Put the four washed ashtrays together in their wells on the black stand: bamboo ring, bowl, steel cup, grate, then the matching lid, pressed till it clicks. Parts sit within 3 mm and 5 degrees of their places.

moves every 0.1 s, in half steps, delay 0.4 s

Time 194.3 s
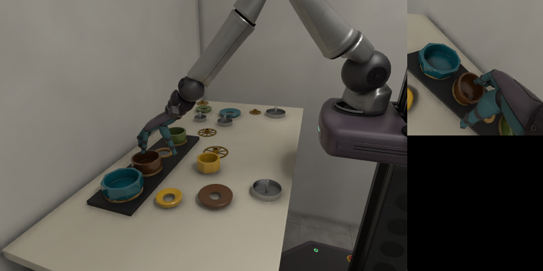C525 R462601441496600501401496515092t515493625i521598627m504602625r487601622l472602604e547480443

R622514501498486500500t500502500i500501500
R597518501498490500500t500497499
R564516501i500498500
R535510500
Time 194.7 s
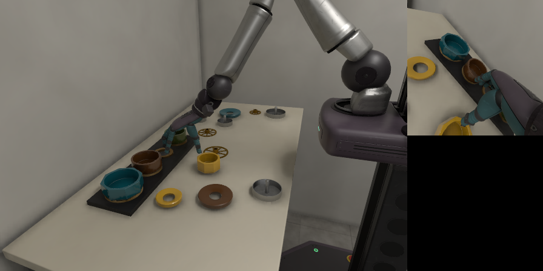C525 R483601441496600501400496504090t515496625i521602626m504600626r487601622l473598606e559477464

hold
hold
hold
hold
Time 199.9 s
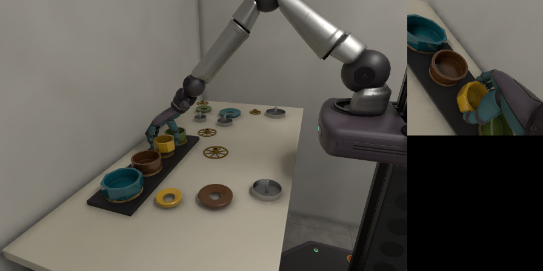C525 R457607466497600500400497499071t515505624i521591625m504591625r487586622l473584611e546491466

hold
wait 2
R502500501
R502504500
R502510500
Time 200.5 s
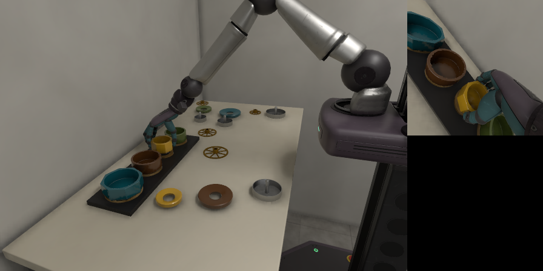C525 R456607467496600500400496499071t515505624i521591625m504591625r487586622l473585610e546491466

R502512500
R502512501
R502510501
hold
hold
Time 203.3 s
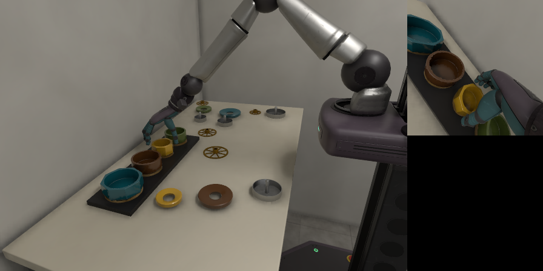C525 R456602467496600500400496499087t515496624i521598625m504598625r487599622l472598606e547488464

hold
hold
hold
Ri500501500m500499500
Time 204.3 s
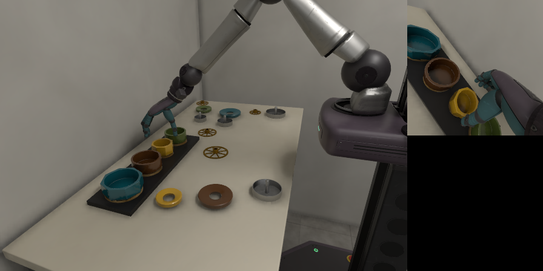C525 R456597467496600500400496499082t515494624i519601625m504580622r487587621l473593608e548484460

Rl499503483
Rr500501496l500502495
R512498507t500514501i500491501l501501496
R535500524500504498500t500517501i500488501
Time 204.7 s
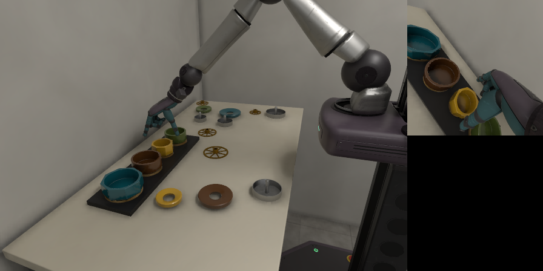C525 R456597467496600500400496499071t515488623i515604624m506544575r490540568l478538565e548484460

R563502548500510498500t500515501i500487501
R594504570500518500500t500512500i500488500
R614504585500524500500t500514500i500488500
R625506590500528500500t500513500i500489500
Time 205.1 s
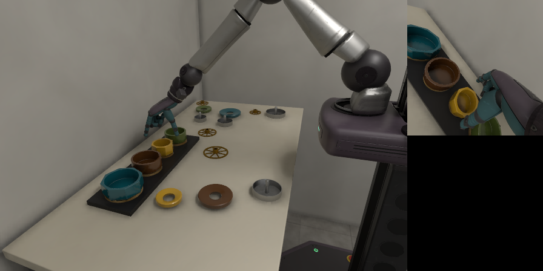C525 R458597468496600500400496499056t515499624i515596626m506543575r490540566l479540560e549484461

R628506594500532498500t500511500i500489500
R628506594500534498500t500509500i500488500
R628506594498538499500t500508500i500488500
R630506593498540499500t500508500i500494500
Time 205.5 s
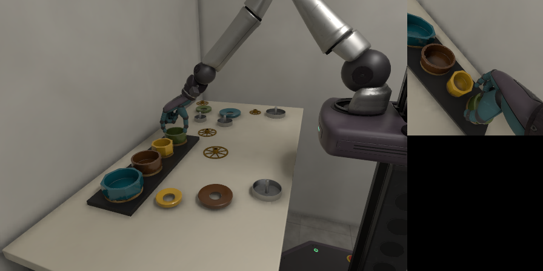C525 R475598481497600501401497512030t515516624i515580626m506543575r490540566l479539560e560480471

R630508593498542499500t500503500i499495500
R630506593500542498500i499499500
R630506593500544498500t500504499i500492499m500500499l500500499
R630506591500544498500t500502500i500498500l500499500
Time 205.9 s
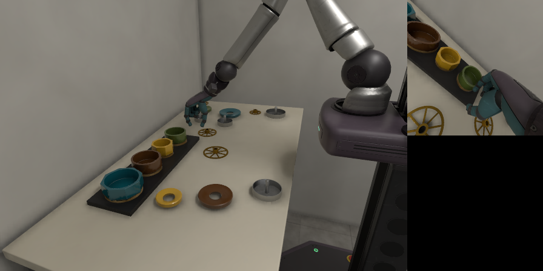C525 R493599494497600500404497529016t515525625i515569626m506543575r490540566l479539560e574478480

R630508591500546498500
R630508591500546498500i500502500
R628508594500546498500e567498514
R628506594500546498500
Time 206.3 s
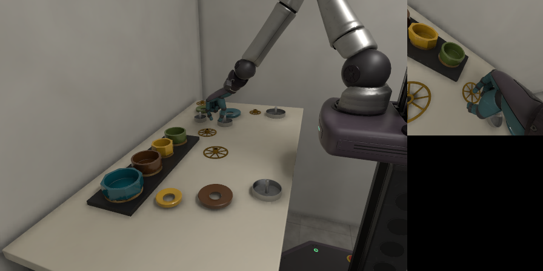C525 R515600510498600500415498553010t515528624i515564625m506543574r490540566l479539560e586476485

R628506594500544498500
R630506593500544498500
R630506593500542498500
R630506593500540500500
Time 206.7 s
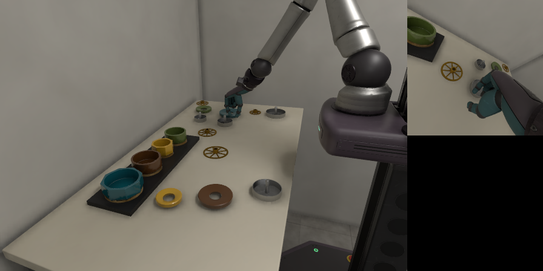C525 R532601523499600500429499570011t515528625i515565625m506543574r490540566l478539560e597475487

R630506593500538500500
R630508591500536498500
R628506592500534498500
R623506589500530498500
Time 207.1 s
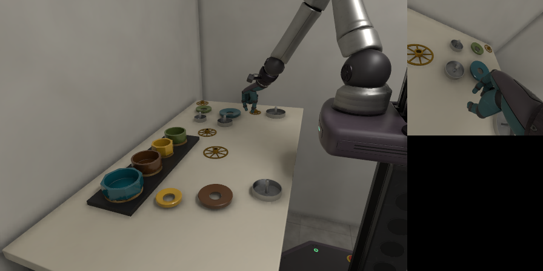C525 R552603538499600500447500585011t515528625i515565625m506543574r490540566l478539560e605476488

R615506583502526500500
R595504567502518500500
R572502550502512500500
R542500529
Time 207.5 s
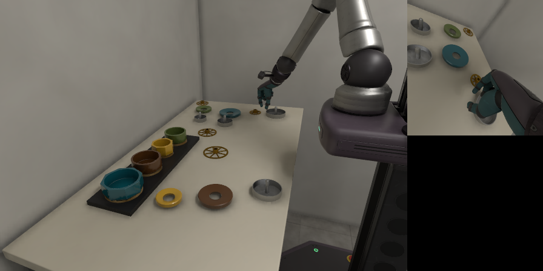C525 R572604553500600499464501593011t515528625i515565625m506543574r490540566l478539560e612477490

hold
hold
hold
R501500498
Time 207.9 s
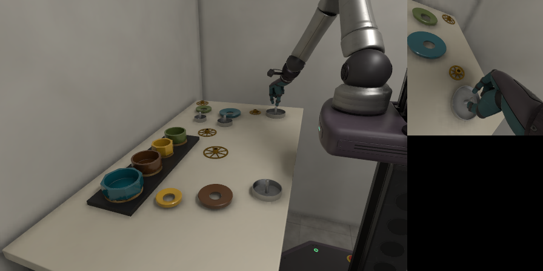C525 R585605562500600500471500596011t515528625i515565625m506543574r490540566l478539560e616480492

hold
R501506498
R500520498
R500534498
R500542498
R500536498
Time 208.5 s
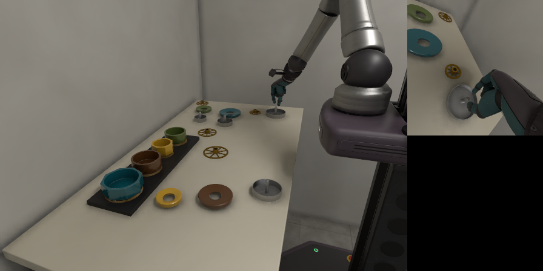C525 R586605563500600500472500596011t515528625i515565625m506543574r490540566l478539560e617480493

hold
hold
R501502498
Rt500506500i500495500
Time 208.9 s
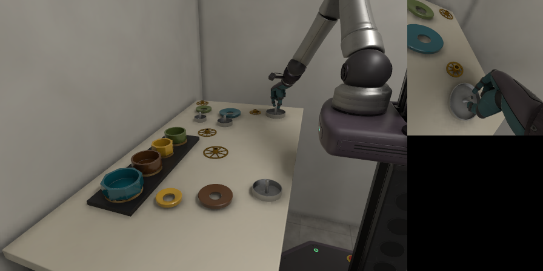C525 R585611563500600500472500596011t515528625i515565625m506543574r490540566l478539560e619484496

hold
Ri500495500
Rt500505500i501495500m500500501
Rt500505500i501495500
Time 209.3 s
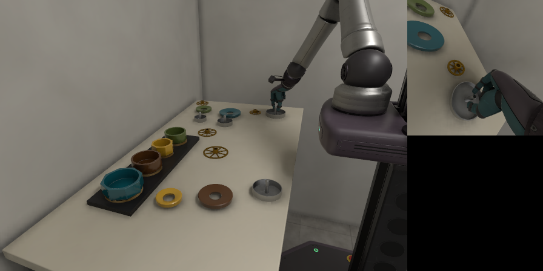C525 R586612563500600500472500596008t515530625i515563625m506543574r490540566l478539560e620485497

Rt500505500i501495500
Rt500504499i500496499
Rt501509496i501491496m500500497r500500498l501501498
R500500498t501514494i502486494r500500497
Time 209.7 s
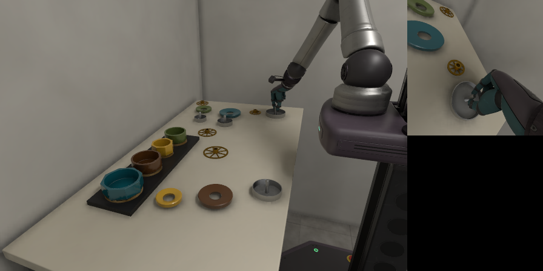C525 R586612563500600500472500596001t515535625i516559626m506543575r490540566l478539560e620485497

Rm500500497l501501497
R500494498t501515495m500500497r500500497l501500497
R500484498i502487495m500500497r500500497
R500474498m500500497l500500498
R501462498m500500497r500500497l500500498
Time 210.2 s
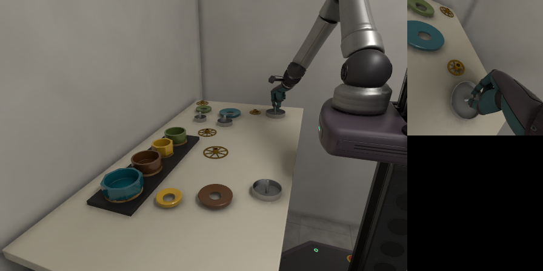C525 R586612563500600500472500596000t515536624i516557625m506543572r490540564l479539558e620485497

R501460498
R502468500t502514495m500500497r500501497l500501498
hold
Rm500500497r500501498l500501498
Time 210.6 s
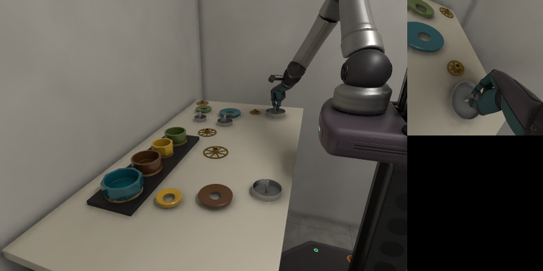C525 R585610563500600500472500596000t515536624i516557625m506544569r490540561l479540555e619483495

hold
hold
Rm500501498r500501499l500501499
hold
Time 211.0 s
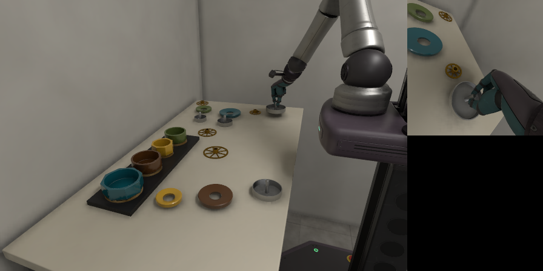C525 R586606563500600500472500596000t515536624i516557625m506544566r490541558l478540553e617481493

R499498494
R498498492r500501499
hold
hold
hold
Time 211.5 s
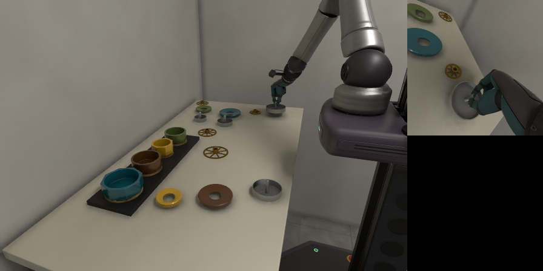C525 R586606563500600500472500596000t515536624i516557625m506545563r490542556l478542551e617481493

R497496495
R480496476500498500500
R455494453500494500500e487486489
R428490427500490500500e479480483
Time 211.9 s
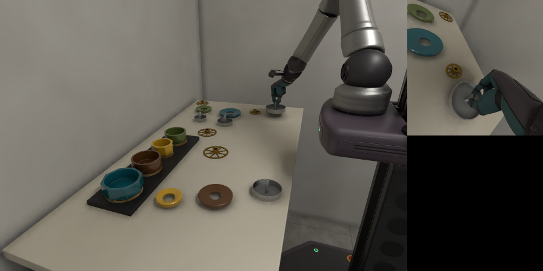C525 R585606562500600500472500596000t515536624i516557625m506545563r490543556l478542551e617480493

R409486407500486500500e471474476
R400486395500482500500e463474474
R394486390500480500500e456474474
R392486391500478500500e453476475
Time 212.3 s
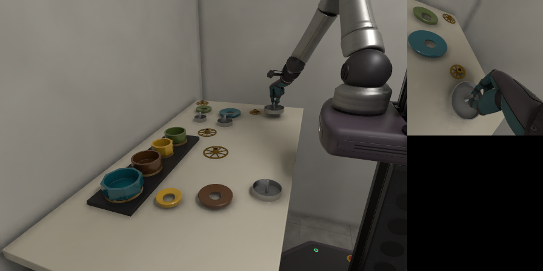C525 R580605557500600500470500595000t515536624i516557625m506545563r490543556l478542551e615479492

R392486391500476500500e450478473
R392486389498474500500e446480472
R392486389500474500500e444482473
R392486389500472500500e442484473
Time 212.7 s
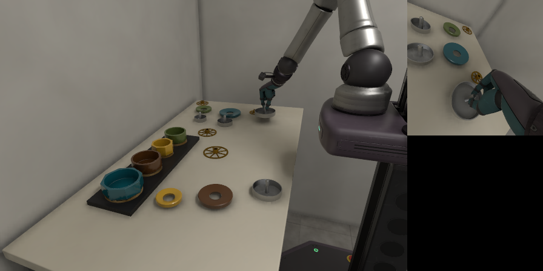C525 R564603541500600500460500592000t515536624i516557625m506545563r490543556l478542551e609475488

R392486389500472500500e441488471
R392486391498470500500
R392486391498470500500
R392486389498468500500
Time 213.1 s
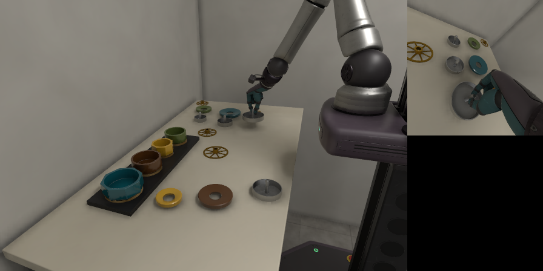C525 R547601524500600500448500585000t515536624i516557625m506545563r490543556l478542551e601472484

R392486389500468502500
R392486389500466502500e438498468
R392484391500466502500e438500468
R392484391500466500500e437500464
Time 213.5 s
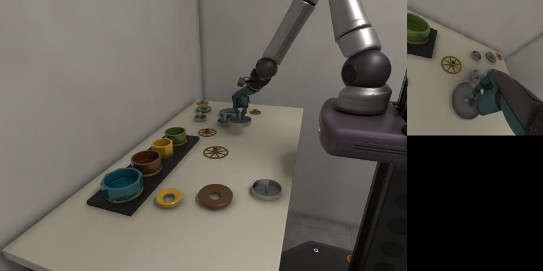C525 R530599508500600499435501576000t515536624i516557625m506545563r490543556l478542551e591470478

R392484391500468500500
R392486391500468500500
R392486391499466502500
R394486390499466502500
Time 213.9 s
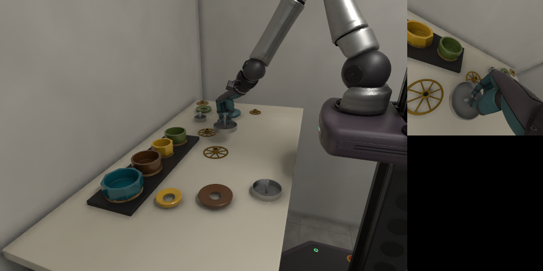C525 R513597491500600500422500563000t515536624i516557625m506545563r490543556l478542551e581470473

R394486390500468502500e439512453
R392484391500468500500e438516451
R392484391500468500500
R392484391500470500500
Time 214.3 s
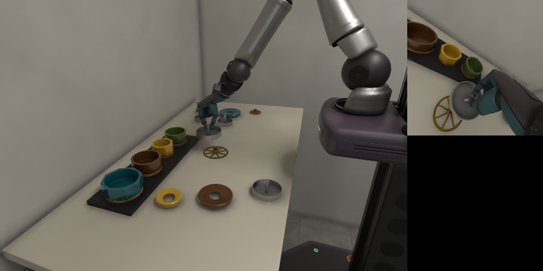C525 R496596474500600500412500548000t515536624i516557625m506545563r490543556l478542551e570471466

R392484391500470502500
R394484390499472502500
R395484392499472502500
R395484392498474500500
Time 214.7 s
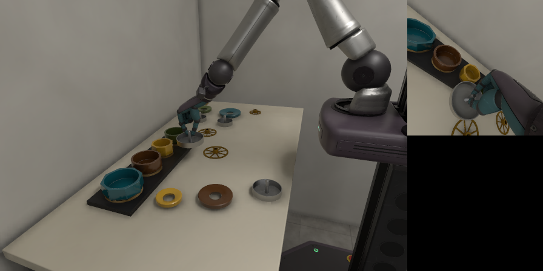C525 R479594457500600500405500533000t515536624i516557625m506545563r490543556l478542551e561473459

R393486393500474500500
R393488393500476500500
R395490394500478502500
R398498396500482502500
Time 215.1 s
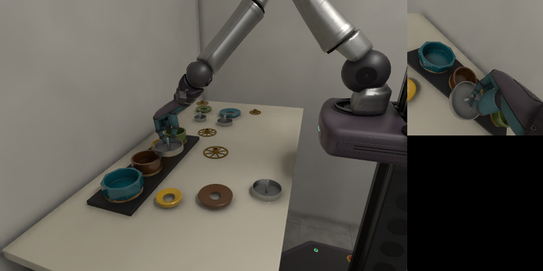C525 R460591438500600500401500516000t515536624i516557625m506545563r490543556l478542551e552480458

R406508402500484502500
R425522422499488502500
R447532445499492502500
R472526470
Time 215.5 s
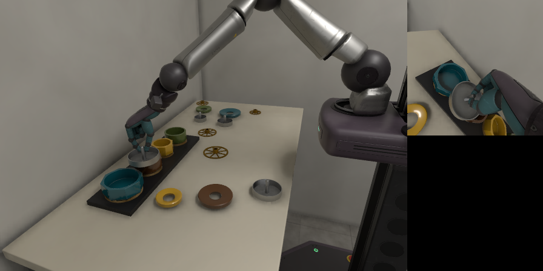C525 R445590423500600500400500506000t515536624i516557625m506545563r490543556l478542551e541492457

hold
hold
hold
R502498501500500500500
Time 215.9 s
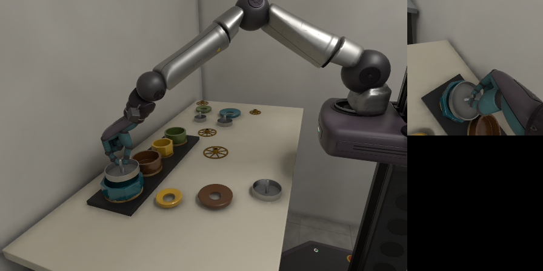C525 R434595412500600500400500500000t515536624i516557625m506545563r490543556l478542551e533503452

hold
hold
hold
hold
hold
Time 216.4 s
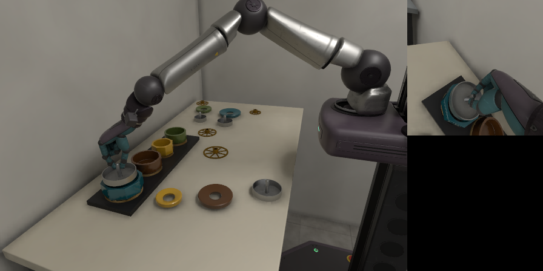C525 R434596412500600500400500500000t515536624i516557625m506545563r490543556l478542551e532504451

R503496503
hold
hold
R505496503
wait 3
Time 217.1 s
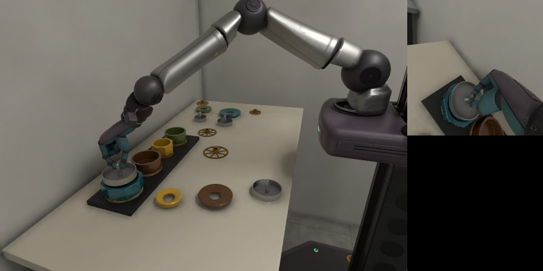C525 R434595412500600500400500500000t515536624i516557625m506545563r490543556l478542551e532504452

hold
R502502501
R502506501
R502512501e496504493
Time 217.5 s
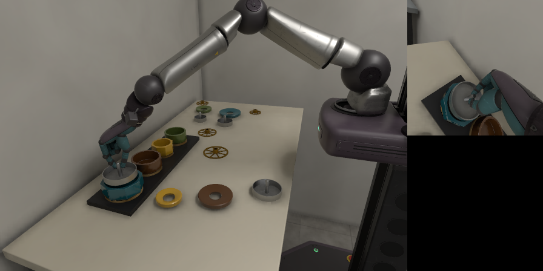C525 R434595412500600500400500500000t515536624i516557625m506545563r490543556l478542551e532503452

R502516501
R504528501
R504540501
R502544501
R502540501
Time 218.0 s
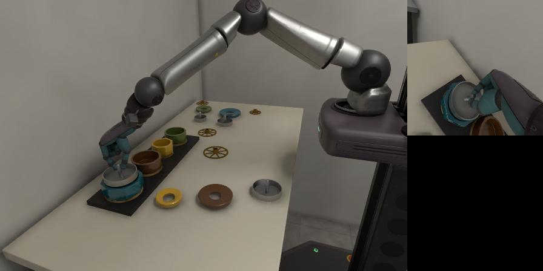C525 R434597413500600500400500500000t515536624i516557625m506545563r490543556l478542551e532504451

R502528501
hold
hold
hold
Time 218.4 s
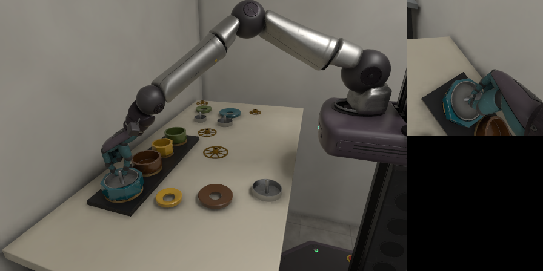C525 R434604413500600500400500500000t515536624i516557625m506545563r490543556l478542551e530507450

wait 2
Rt502510497i502490496
Rt501503499i501496499
Rt500499500i500501500
Rt499497500i499503500
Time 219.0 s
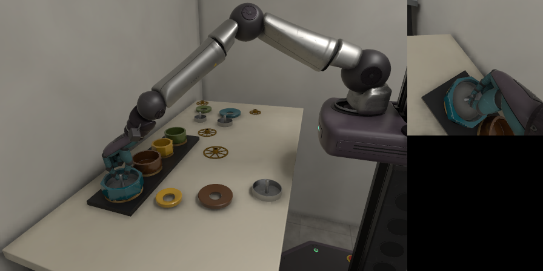C525 R434606413500600500400500500001t516535624i516558625m506545563r490543556l478542551e530508450

Rt500495500i499505500
Rt500494500i499506500m500499505r500500503l501498502
Rt500496500m500499504r500499504l501497503
R502496501m500499508r500498507l500499504
Rm500500504r500499504l500499503
Rm500501504r500500504l500500502
R502492501m500500502r500500502l500500502
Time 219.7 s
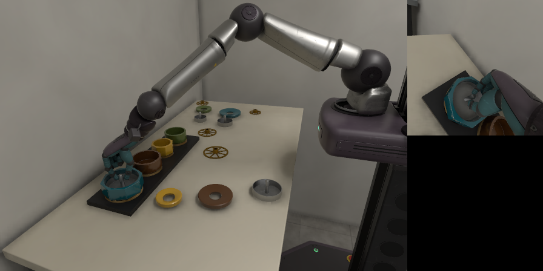C525 R434606413500600500400500500009t515530624i515563625m507544565r490542557l478541552e530508450

R502474500m500500502r500500502l501500502
R506452499t500499500m500500502r500500502
R526442489500494500500m500500502l500500502
R553446481500490500500r500499501l500500502
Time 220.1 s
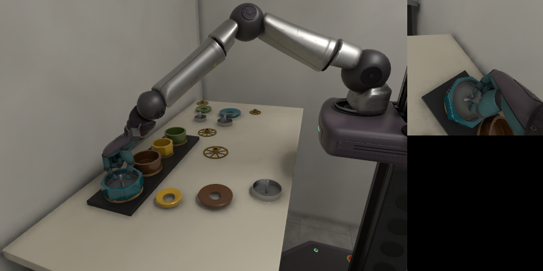C525 R434606413500600500400500500011t515529624i515565625m507544571r490541563l478539556e530508450

R586462466500482500500m499500502r500499501e540430504
R610476454500474500500e545424499
R629490445500466500500
R636498443500460500500
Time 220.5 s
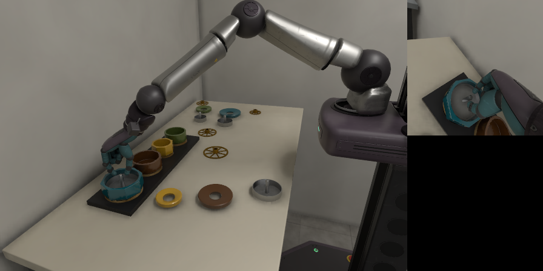C525 R435599412500600500400500499011t515528624i515565625m507544573r490541565l479539558e532502451

R638504443500456498500
R638506443500452498500
R636506443500450498500
R634506444500450500500e535460491
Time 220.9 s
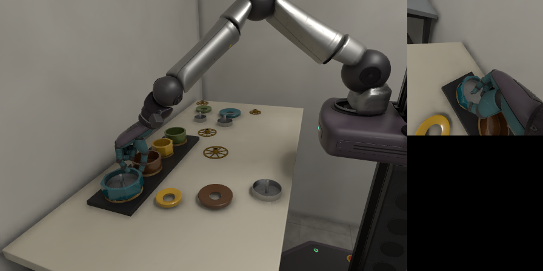C525 R451596405499600500401499485011t515528624i515565625m506543574r490540566l479539559e540490451

R631506447500450500500
R629508447500450500500
R629508447500448498500e518488516
R629510447500448498500
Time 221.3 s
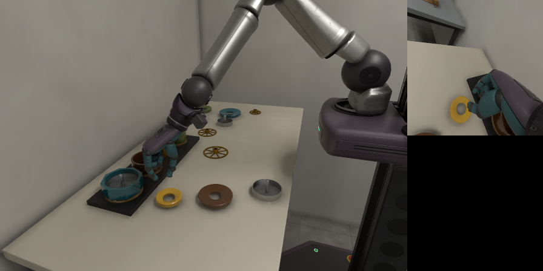C525 R472596396499600500408500461011t515528624i515565625m506543574r490540566l479539559e546483450

R629508447500448498500
R631508445500450498500
R634508444500450500500
R636508443500452500500
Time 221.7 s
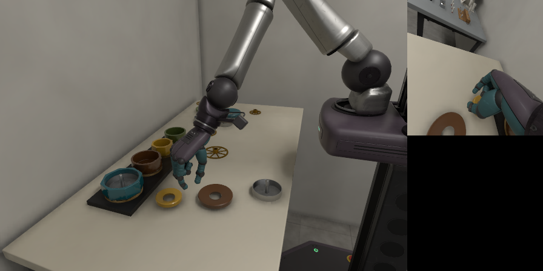C525 R492598387499600500422500438011t515528624i515565625m506543574r490540566l479539559e550480452

R638508443500452500500e485522516
R636506443500456498500e480526509
R633506444500460498500e472532505
R627506448500466498500e467534498
